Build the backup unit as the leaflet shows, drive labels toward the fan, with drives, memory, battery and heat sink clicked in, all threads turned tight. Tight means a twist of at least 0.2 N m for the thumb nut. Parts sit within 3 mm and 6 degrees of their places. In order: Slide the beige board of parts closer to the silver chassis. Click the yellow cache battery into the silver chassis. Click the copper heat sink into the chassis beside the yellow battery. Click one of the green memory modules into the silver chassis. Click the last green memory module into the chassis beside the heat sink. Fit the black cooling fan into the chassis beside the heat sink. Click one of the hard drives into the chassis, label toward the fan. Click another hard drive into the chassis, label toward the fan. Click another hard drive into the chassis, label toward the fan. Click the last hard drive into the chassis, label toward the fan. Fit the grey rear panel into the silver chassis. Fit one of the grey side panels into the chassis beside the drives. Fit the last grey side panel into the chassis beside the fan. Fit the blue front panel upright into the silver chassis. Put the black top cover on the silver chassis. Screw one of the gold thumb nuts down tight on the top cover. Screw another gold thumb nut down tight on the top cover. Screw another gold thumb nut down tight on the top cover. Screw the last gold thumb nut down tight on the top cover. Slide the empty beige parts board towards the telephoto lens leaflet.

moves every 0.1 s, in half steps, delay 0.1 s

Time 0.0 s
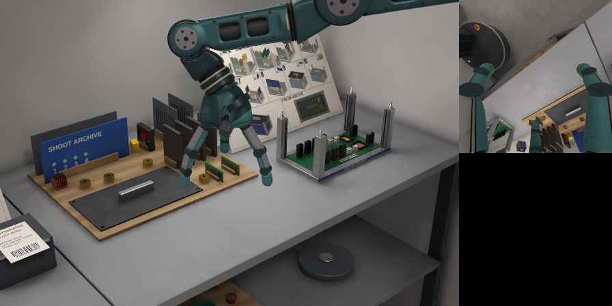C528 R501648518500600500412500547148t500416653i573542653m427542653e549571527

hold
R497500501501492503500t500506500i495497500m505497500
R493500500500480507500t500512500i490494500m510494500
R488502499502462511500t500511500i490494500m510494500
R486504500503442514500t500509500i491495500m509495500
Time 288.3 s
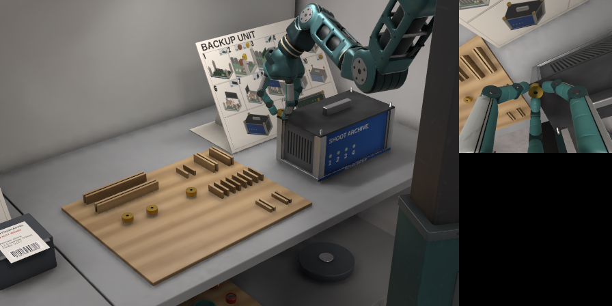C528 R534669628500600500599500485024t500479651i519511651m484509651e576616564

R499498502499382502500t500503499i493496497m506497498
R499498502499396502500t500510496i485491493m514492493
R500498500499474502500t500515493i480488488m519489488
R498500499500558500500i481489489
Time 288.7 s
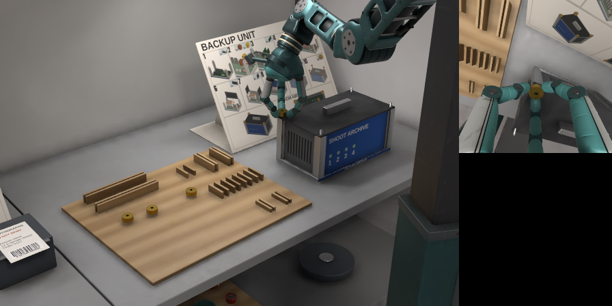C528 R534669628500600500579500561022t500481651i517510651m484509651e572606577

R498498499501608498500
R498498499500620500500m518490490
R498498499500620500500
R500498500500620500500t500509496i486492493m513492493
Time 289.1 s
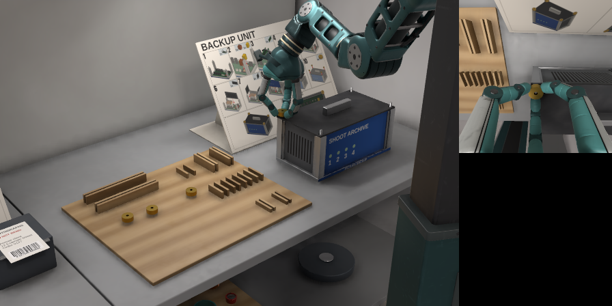C528 R534669628500600499600500498020t500482650i517510651m485509651e575615565

R501498498503620499500t500503499i495497498m505497498
R501498498503604499500t500499500i501500500m499500500
R501498498503526499500
R500500500501442498500
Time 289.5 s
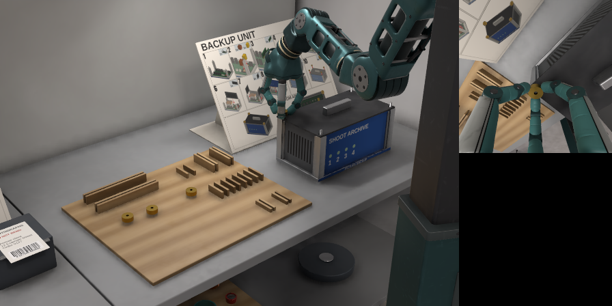C528 R533669628500600499572500431023t500480651i518511652m484509651e576619557

R502500501500392500500
R501500503500382500500
R501500503501382503500
R499500502499380502500t500499501
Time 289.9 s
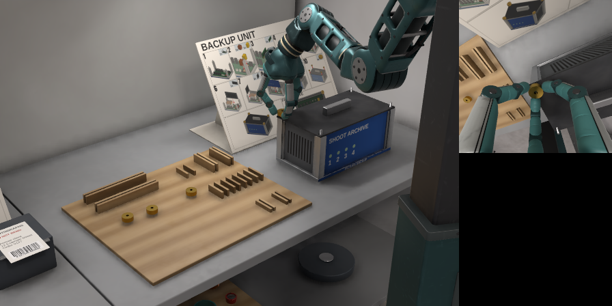C528 R534669628501600500599499485024t500480651i519511651m484509651e576616564

R500500500500380500500t500505498i490494496m509495496
R500498500500396500500t500512495i483490491m517490491
R500498500500474500500t500514494i481489489m519489489
R497498501498560499500t500512494
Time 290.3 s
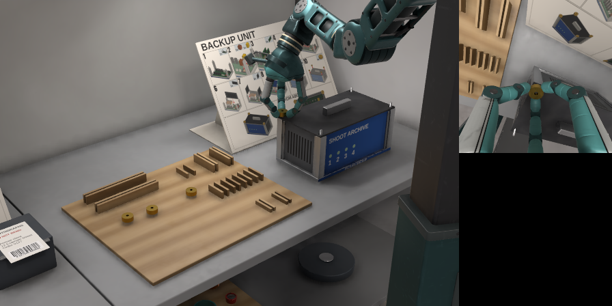C528 R534669628499600500576500565020t500482650i517510651m485509651e571606577

R498498499498608499500
R500498500500618500500
R500498500502620501500
R500498500503620499500t500509496i486492493m514492493
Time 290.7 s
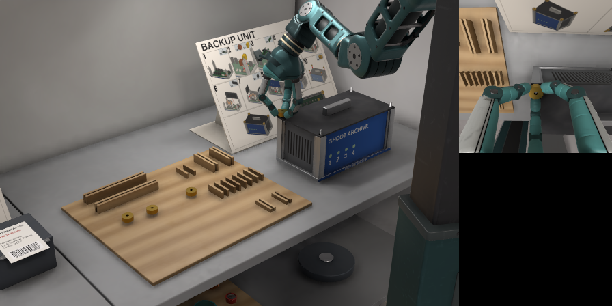C528 R534669628500600499600500509020t500482650i517510651m485508651e575613568

R501498498503620499500t500503499i495497498m505497498
R500498500503604499500t500499500i501500500m499500500
R501500498502528501500
R501500498500442500500
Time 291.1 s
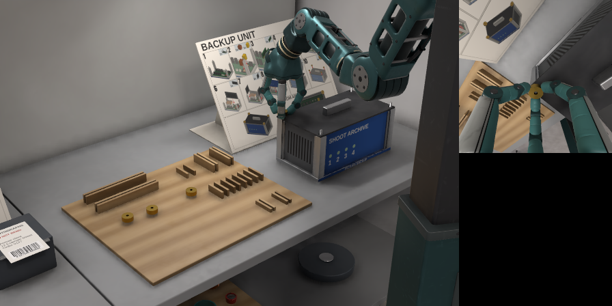C528 R533669628500600500575500434022t500481651i518510651m485509651e576619557

R503500499500392500500
R501500503500380500500
R499500502500380500500
R499500502500382500500t500498501i501501501m498501501
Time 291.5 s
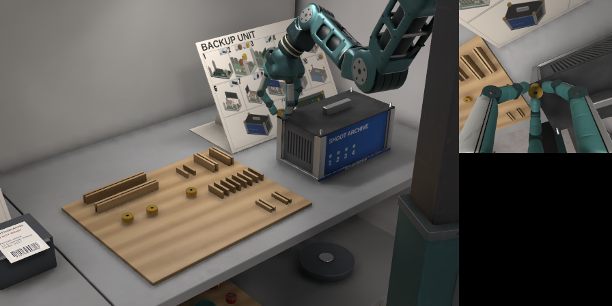C528 R534669628500600500599500485024t500479651i518511651m484509651e576616564

R500500500500382500500t500503499i493496497m507496497
R500498500499396502500t500510496i485491493m515491493
R500498500497474501500t500515494i480489489m520489489
R499498502498558499500t500513494
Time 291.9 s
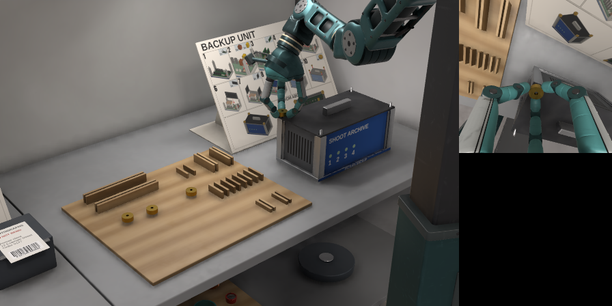C528 R534669628500600501580500561022t500481651i518510651m485509651e572606577

R498498499501608498500t500512494
R498498499503620499500i483490490
R500498500502620501500
R500500500500618500500t500509496i487492493m514492492
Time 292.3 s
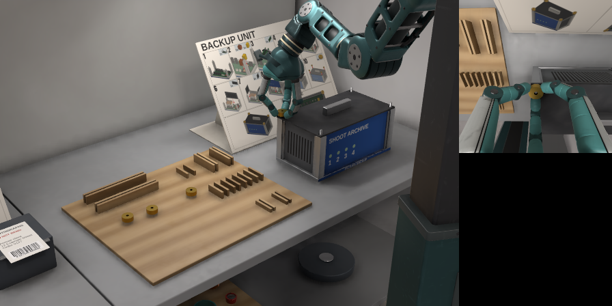C528 R534669628501600500600499508020t500482651i517510651m485508651e575613568

R501500498500620500500t500503499i495497498m505497498
R501498498503612499500t500499500i501500500m499500500
R500498500504572501500t500499500i501501500
R500500500502530501500m499500500
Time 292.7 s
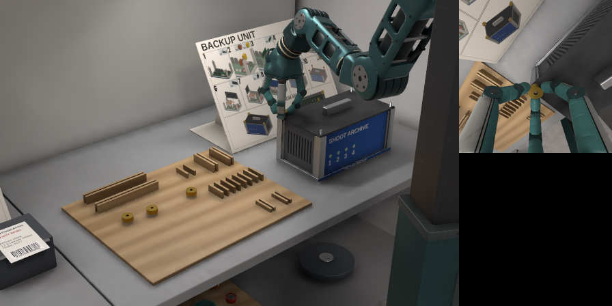C528 R533669628500600499574500433022t500480651i517510651m485509651e575619557

R500500500
hold
R500500500501490498500m500500499
R501500498499452497500t500500499
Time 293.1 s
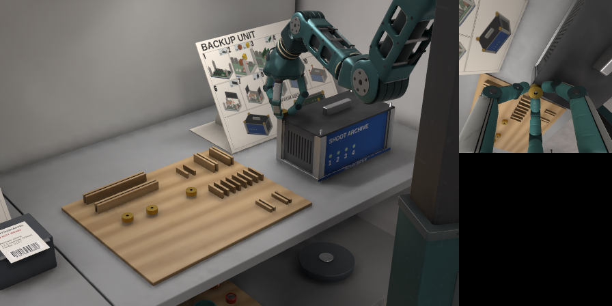C528 R533669628499600500564501423024t500480651i518511651m483510652e575620556

R501502498498410499500
R502500501500386500500
R501500503499382502500
R499500502499382502500t500501500
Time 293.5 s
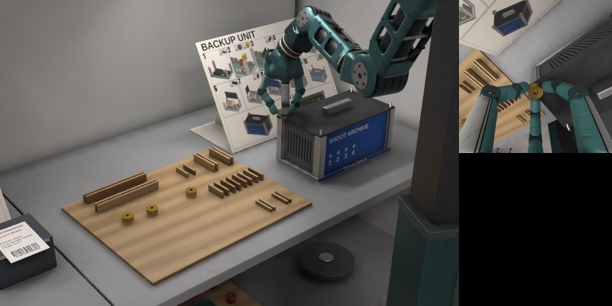C528 R534669628501600500594499465025t500479650i519511651m484509651e576618561

R499500502499382502500t500496502i500500501m499501502
R499498502500382500500t500499501i497498499m502499500
R499498502499396502500t500506498i489494495m510494495
R498498499499474502500t500514493i481489489m518490489
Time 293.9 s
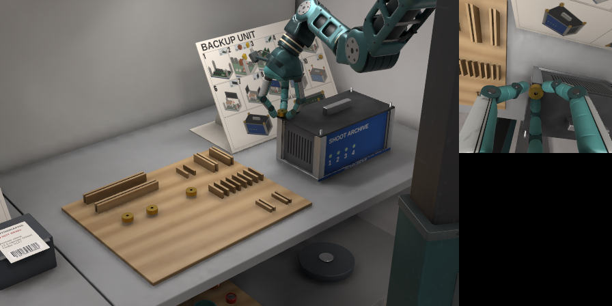C528 R534669628500600500584500555026t500477652i518511652m483510652e571606577

R500500500500560500500t500513494i481489489m518489489
R498498499501608498500
R499498497500618500500i483490491
R498498499502620501500i483490490
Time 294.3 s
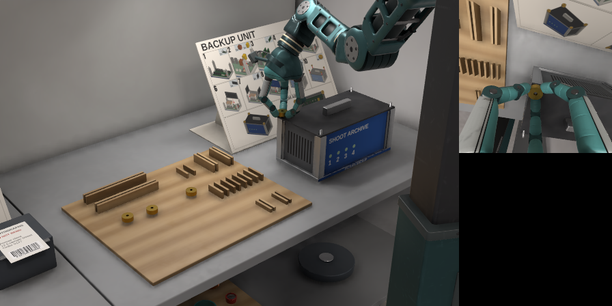C528 R534669628501600500596500529020t500482650i516509650m485509650e574611572

R498498499502620501500t500508497i487492493m513493493
R501498498502620501500t500503499i495497498m504498498
R498498499502604501500t500499500i501500500m499500500
R498498499503528499500
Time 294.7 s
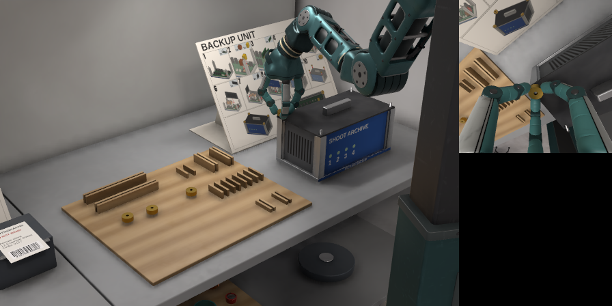C528 R534669628500600499586500448021t500481650i517510651m485509651e576618559

R501500498501442498500
R503500499501392498500i498499499
R501500503500380500500t500502499
R501500503499382502500
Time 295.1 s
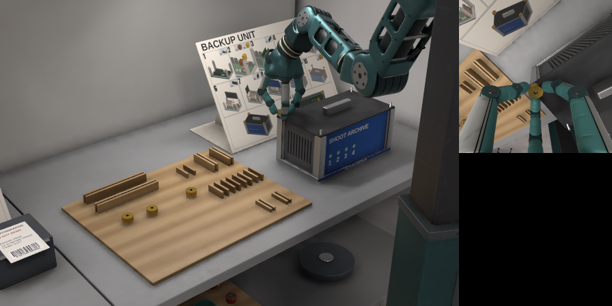C528 R534669628501600500597499475024t500479650i519511651m484509651e576616564

R499498502499382502500t500496502i502501501m499501502
R499498502499382502500t500501500i495497498m504497498
R497498501499396502500t500508497i487492494m512493494
R500500500500474500500t500515493i480488488m519489488
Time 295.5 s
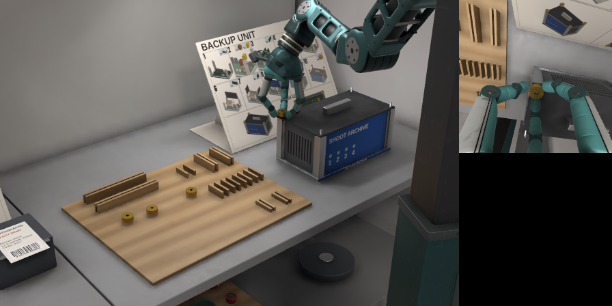C528 R534669628500600500584500555024t500479651i518511651m484509651e571605577

R500500500500560500500i481489489
R500498500501610498500t500510495
R498498499500620500500
R498498499502620501500i483490490m517490490
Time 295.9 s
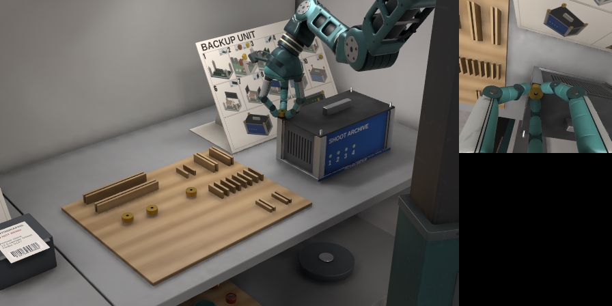C528 R534669628500600500596500529020t500482650i516509650m485509650e574611571

R500498500502620501500t500508497i487492493m513492493
R501498498503620499500t500503499i495497498m505497498
R501498498503604499500t500499500i501500500m499500500
R501498498503526499500
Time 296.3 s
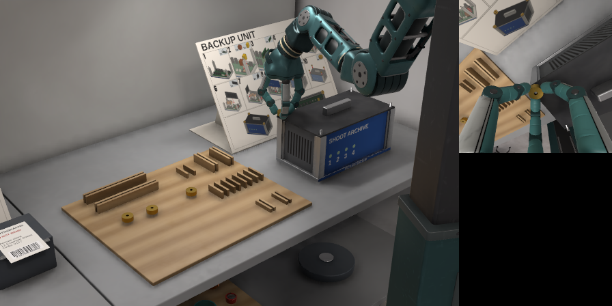C528 R533669628500600499585500448021t500481650i517510651m485509651e576618559

R501500498501442498500t500501499
R502500501500392500500
R501500503500380500500i498499499
R501500503500380500500
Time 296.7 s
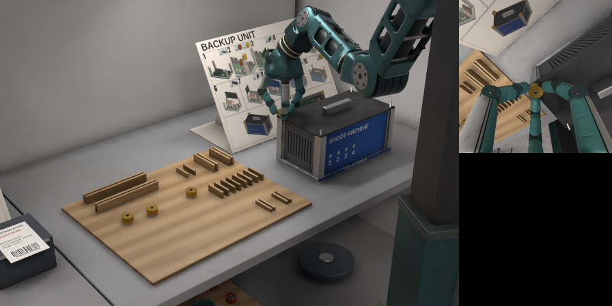C528 R534669627500600500594500465024t500479650i519511651m484509651e576618561

R499500502500380500500t500498501i499499500
R499498502499382502500t500504499i491495496m509495496
R500498500499398502500t500510496i484491492m516491492
R499498502499474502500t500513494i481489489m518489489
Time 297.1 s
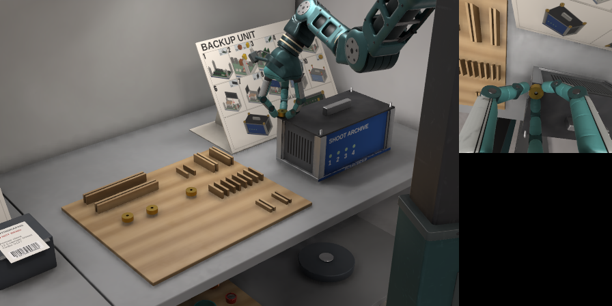C528 R534669628500600500589500546023t500480650i518510651m484509651e573608574

R497498501500558500500m517490490
R498498499501608498500t500511495i482490490
R498498499501620498500
R498498499500620500500
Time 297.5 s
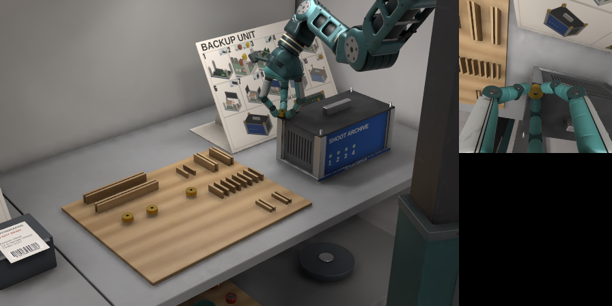C528 R534669628500600500596500529020t500481650i517510650m485508650e574611571

R500500500502620501500t500508496i487492493m513493493
R500500500502620501500t500503499i495497498m504497498
R500498500503604499500t500499500i501500500m499500500
R500498500503526499500
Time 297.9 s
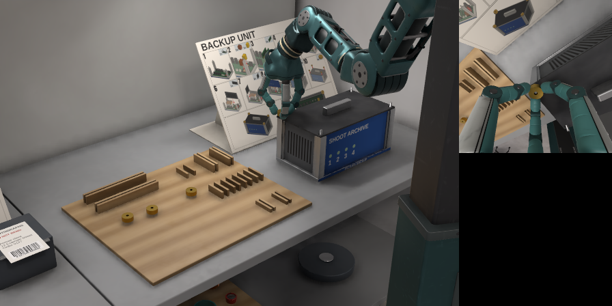C528 R533669628500600499586500448020t500481650i517510651m485508650e576618559

R500500500500442500500
R500500500500392500500
R502500501500382500500
R501500503500380500500t500502499i498499499
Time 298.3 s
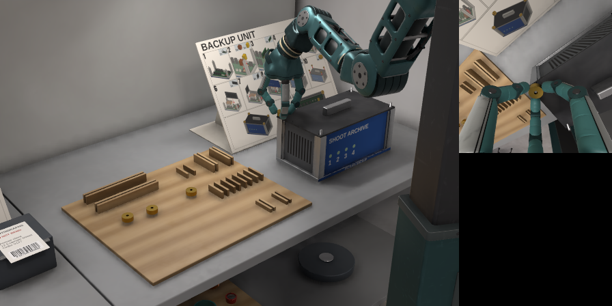C528 R534669628500600500597500475024t500479650i519511651m484509651e576616564

R499500502499380502500t500498501i499499500
R500500500499380502500t500505499i491495497m508495497
R500498500497388501500t500511496i484491492m516491492
R498498499497428501500t500513494i482489489m518489489
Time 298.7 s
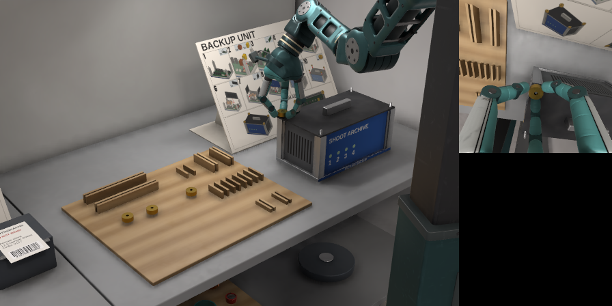C528 R534669628500600501584500555022t500480651i517510651m485509651e571605577

R497498498497470501500
Ri483490490
hold
R498498499501508498500
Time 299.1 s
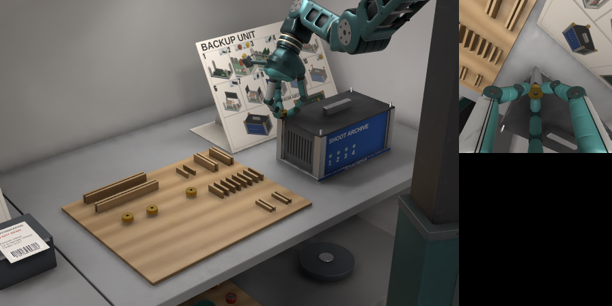C528 R534669628499600500569501572020t500482650i516509650m485509650e570603580

R498498499501546498500
R498498499501590498500
R498498499500614500500
R498498499500620500500t500508496i486492492m514492492
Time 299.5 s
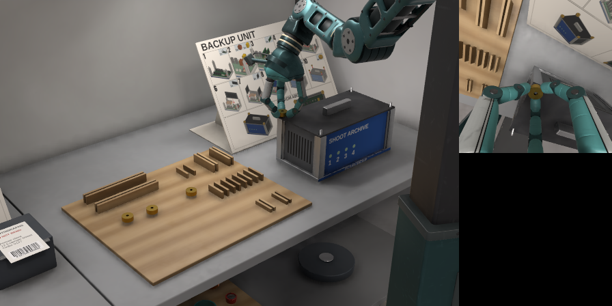C528 R534669628500600500587500549020t500482650i516509650m485509650e572608575

R498498499500620500500t500507497i488493494m512493494
R498498499502620501500t500506497i490495495m510494495
R499498497502620501500t500502499i496498498m504498498
R498498499503606499500t500501500i501500500m500500499
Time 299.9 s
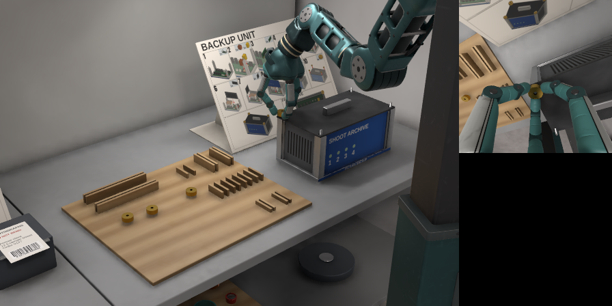C528 R534669628500600499595499468021t500481651i516510651m485509651e576617562

R500500500503528499500t500501500m499500500
R500502500501442498500
R502502501500392500500t500501499
R502500501500380500500i498499499
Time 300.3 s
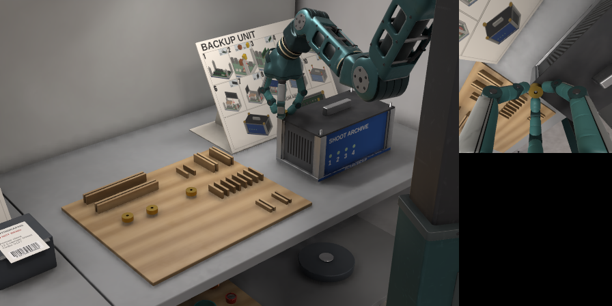C528 R533669628500600500584500446024t500480651i519511651m484509651e576619559

R502500501500380500500
R499500502500382500500t500499501i499500500m500500501
R499500502499382502500t500504499i493496497m507496497
R497498501499396502500t500511496i485491493m515491492
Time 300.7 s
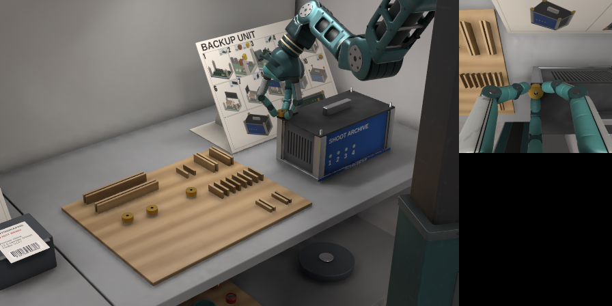C528 R534669628500600501596499527024t500480651i518511651m484510651e574612571

R500498500497474501500t500514494i481489490m519489489
R499498502498560499500
R499498502501608498500m517490490
R498498499503618499500
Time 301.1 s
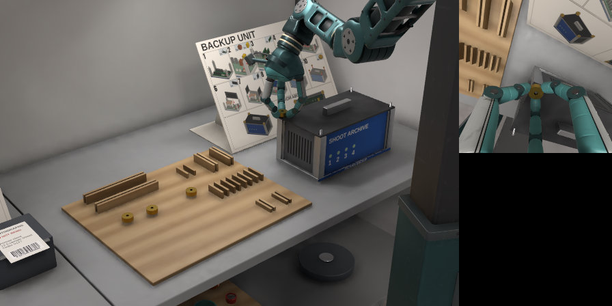C528 R534669628500600499592500539020t500482651i516509651m485509651e574611572

R499498497502620501500
R498500499502622501500t500509495i487492493m513492492
R499500502503622499500t500503498i495497497m503498498
R497500501502604501500t500500499i500500499m499501501
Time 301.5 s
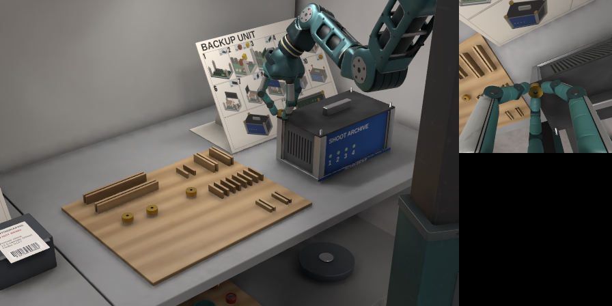C528 R534669628500600500594500467020t500481651i517510651m486508650e576617562

R499500502502526501500t500499500i501500500m498501501
R500500500500442500500
R502500501498392499500
R502500501500382500500
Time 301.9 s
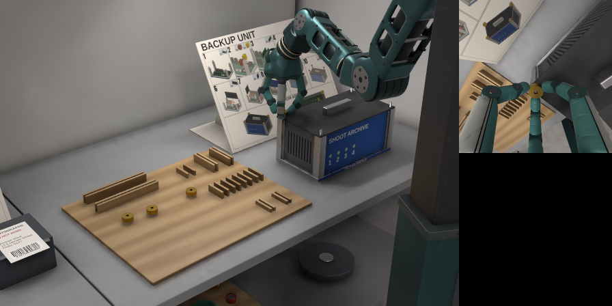C528 R533669628500600500589500455024t500479651i519511651m484509651e576617561

R499500502499380502500t500501500
R498500499499380502500t500500501i500500501m498501501
R500498500499380502500i498499499m502499499
R500498500497396501500t500506498i490494496m511494495
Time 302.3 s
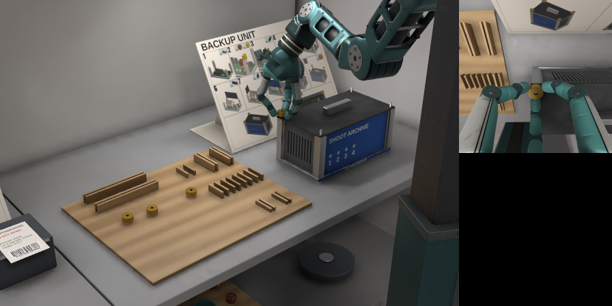C528 R534669628500600501597500526025t500479651i519511652m483510652e574611571

R500500500498474499500t500513494i482490490m518489490
R498500499498558499500t500514493i481489489m520488488
R499498497500608500500i483490490
R499498497500620500500
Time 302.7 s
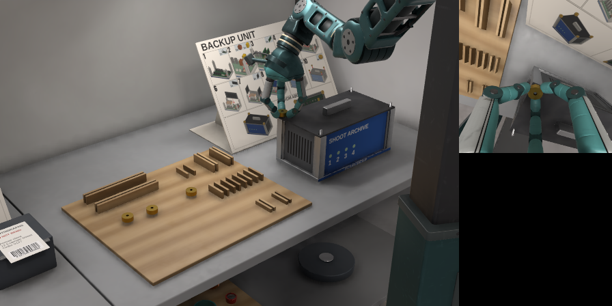C528 R534669628500600500588500548020t500481651i516509651m485509651e573608575

R498500499500620500500
R498500499502620501500t500510495i487492493m514492492
R499500502502620501500t500504499i495497498m504498499
R497500501502604501500t500500499i499500500m499501501
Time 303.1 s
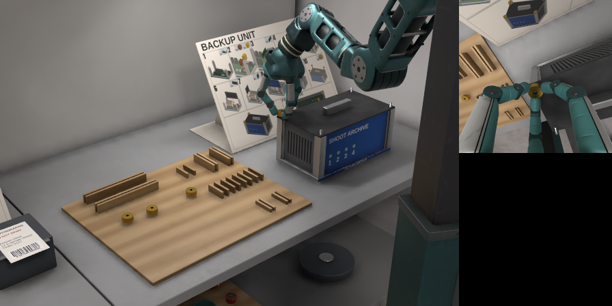C528 R534669628500600500591500458020t500480651i517510651m486508651e576618559

R499500502503528499500t500500499i501500500m498501501
R500502500501442498500t500499500
R500502500500392500500
R500500500499382502500m500500499
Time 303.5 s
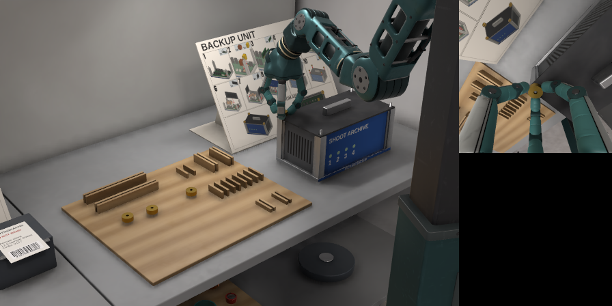C528 R534669628501600500585500447024t500479651i518510651m484509652e576619559

R500500500499380502500t500501500
R499500502499380502500t500500501i502501501m499501501
R499498502497380501500t500502501m498501501
R498498499498388499500t500503501
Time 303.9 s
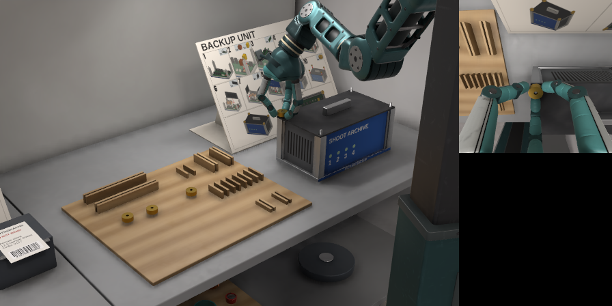C528 R534669628500600501596500527025t500479651i519511651m483510651e574612571

R498498499497428501500t500504500
R499500497497470501500t500505500
Rt500505500
Rt500502499i497498499m504498499
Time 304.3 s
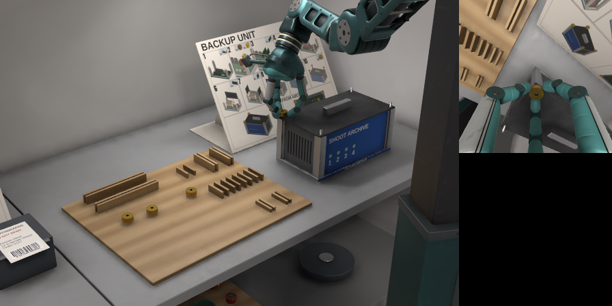C528 R533669628499600500569501572025t500483653i520512652m482511652e570603580

Rt500507496i490494495m511494495
R502500501t500512493i483490492m517490491
R502500504t500514493i482490491m518490490
R502498504
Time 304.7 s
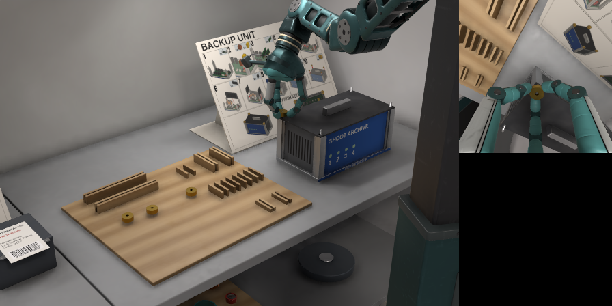C528 R533669628500600499569501572020t500484652i518510651m484509652e570603580

R502498504t500512494i486492493m515491492
Rt500513493i485491491m517490490
Rt500515492i482489490m519489489
Ri482489490
R502498504501516498500t500523486i474484482m527483480
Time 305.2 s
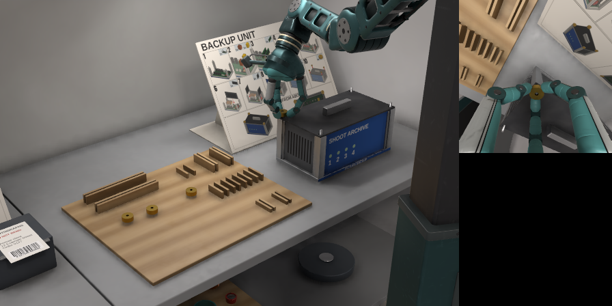C528 R533669628500600499569501572020t500484652i517510651m484509651e570602580

R502498504501544498500t500526484i470482478m531481476
R502498504502566501500t500526483i470482477m531481475
R504498505502576501500i469481477m531481475
R505498506502578501500t500524484i469481476m531481475
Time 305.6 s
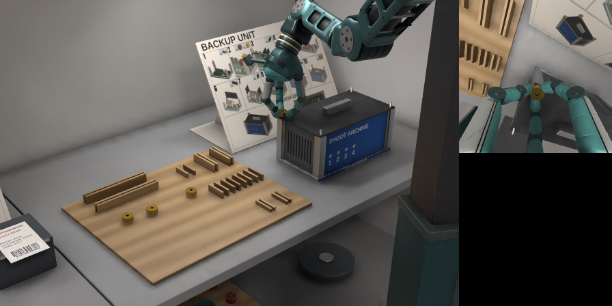C528 R533669628500600499585500553018t500486651i517510651m484509651e572607576

R505498506500578500500t500524485i468481476m531481476
R507498505500562500500
R507498500502534501500i470481477m533480475
Ri470482477m532480475
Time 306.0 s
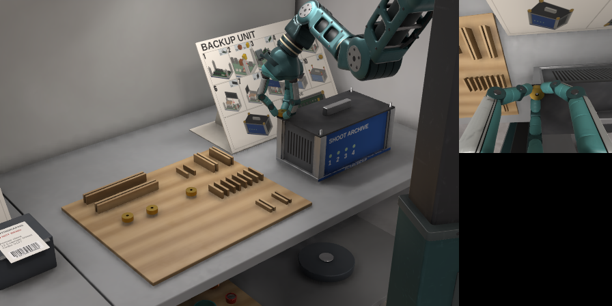C528 R533669628499600499600501505019t500485651i517510651m484509651e575614567

Ri470481477m531481476
Ri469481477m531481476
R502500501500500500500i469481477m531481476
Ri470481477m531481476
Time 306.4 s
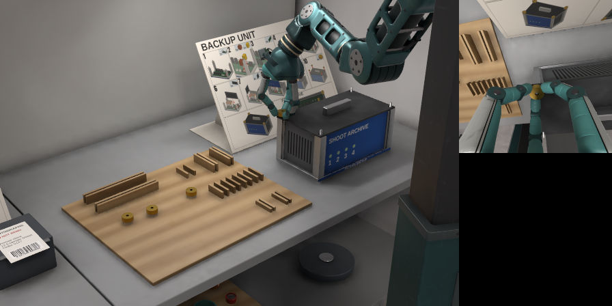C528 R533669628499600500600501503019t500485651i517510651m484509651e575614567

Ri470481477m531480476
Ri470481477m531480476
R500500500500500500500i470481477m531480476
Ri470481477m531480476
